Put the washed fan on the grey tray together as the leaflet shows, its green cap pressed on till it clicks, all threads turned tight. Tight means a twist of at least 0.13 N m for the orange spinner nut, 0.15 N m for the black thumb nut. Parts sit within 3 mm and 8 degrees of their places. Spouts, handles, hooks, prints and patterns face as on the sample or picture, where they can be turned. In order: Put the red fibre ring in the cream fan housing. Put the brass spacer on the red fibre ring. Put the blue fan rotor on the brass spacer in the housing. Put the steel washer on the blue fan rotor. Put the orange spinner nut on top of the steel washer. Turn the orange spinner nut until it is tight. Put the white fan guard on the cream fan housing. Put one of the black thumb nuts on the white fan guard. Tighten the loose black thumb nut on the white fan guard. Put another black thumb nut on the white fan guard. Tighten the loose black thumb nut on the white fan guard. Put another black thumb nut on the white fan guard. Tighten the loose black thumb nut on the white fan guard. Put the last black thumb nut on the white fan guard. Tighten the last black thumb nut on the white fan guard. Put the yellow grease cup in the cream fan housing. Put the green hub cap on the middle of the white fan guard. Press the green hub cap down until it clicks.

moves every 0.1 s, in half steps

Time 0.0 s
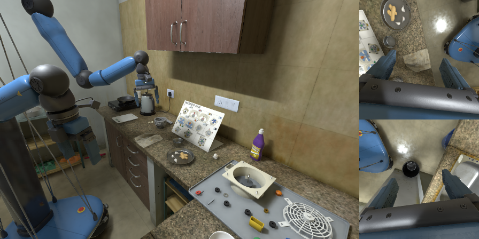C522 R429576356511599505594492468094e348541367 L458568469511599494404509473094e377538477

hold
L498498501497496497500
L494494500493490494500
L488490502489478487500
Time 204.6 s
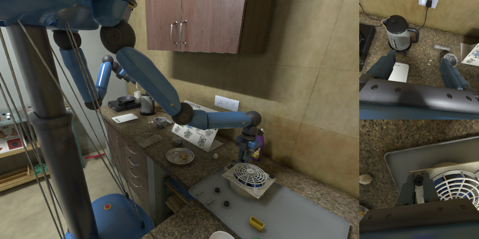C522 R583627427500600500561500421021e504561418 L407560583553571547567500426094e367578503

hold
hold
R500500500500500500500
hold
R500500500500500500505
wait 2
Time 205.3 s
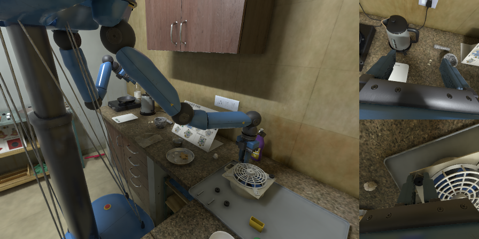C522 R583627427500600500554500416021e504561418 L407560583553571547567500426094e367578503

hold
hold
hold
R498496499
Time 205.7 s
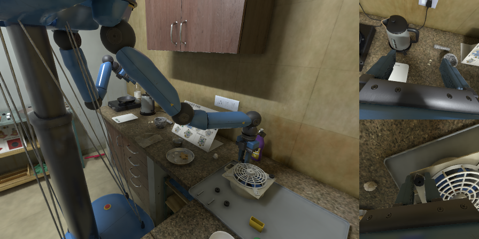C522 R583627427500600500554500416026e504561418 L407560583553571547567500426094e367578503

R498482499
R500470500500494500500
R500478500500462500500
R500494500500426500500
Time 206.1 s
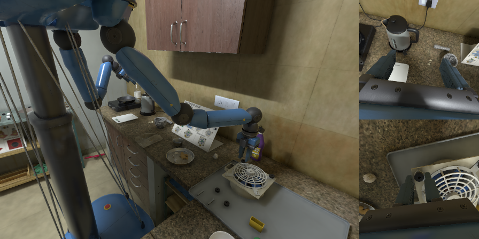C522 R583623427500600500570500429026e503561418 L407560583553571547567500426094e367578503

R500500500500404500500
R500500500500396500500
R500500500500392500500
R498500499500390500500
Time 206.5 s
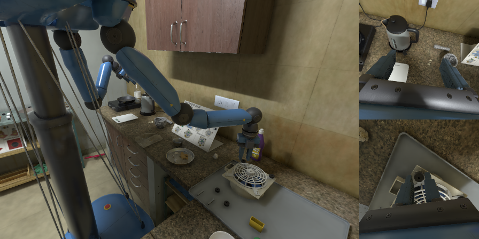C522 R583623427500600500599500489026e503561418 L408560583553571547567500426094e367578503

R498498499500390500500
R500498500500392500500
R500500500500392500500
R500500500500390500500
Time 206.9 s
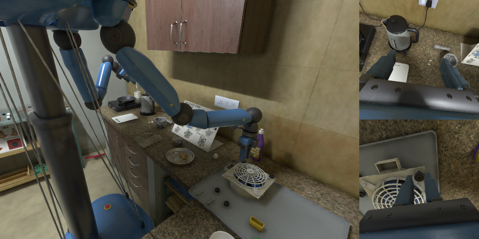C522 R583623427500600500568500574026e503561418 L407560583553571547567500426094e367578503

R500500500500390500500
R500498500500392500500
R500498500498392499500
R500500500498392499500
